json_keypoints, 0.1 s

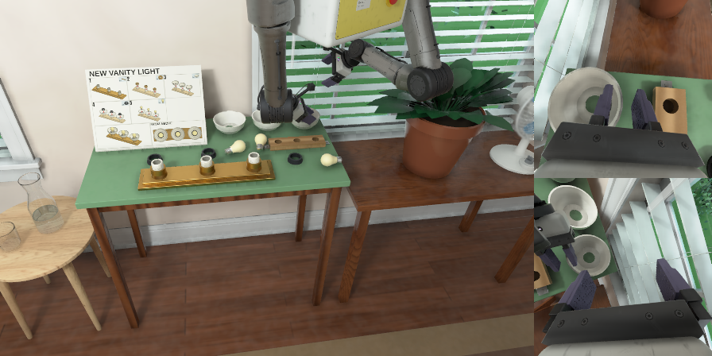R 268 -258 230, 72 19 -67, 64 -56 53, 94. L 243 -159 75, -27 -73 -63, -84 49 -21, 32. Base. Camera -715 850 874, 60 -50 -63, -63 -78 2
{"right": {"points": [181.7, -280.6, 310.3, 231.5, -225.9, 200.0, 304.3, -290.0, 259.9]}, "left": {"points": [275.3, -71.6, 150.4, 221.1, -146.3, 69.5, 264.8, -171.8, 80.4]}, "base": [0.0, 0.0, 0.000]}

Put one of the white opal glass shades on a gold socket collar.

{"right": {"points": [181.7, -280.3, 310.2, 231.5, -225.5, 200.0, 304.3, -289.6, 259.9]}, "left": {"points": [278.0, -75.0, 130.2, 223.9, -149.4, 48.8, 267.6, -174.9, 59.6]}}
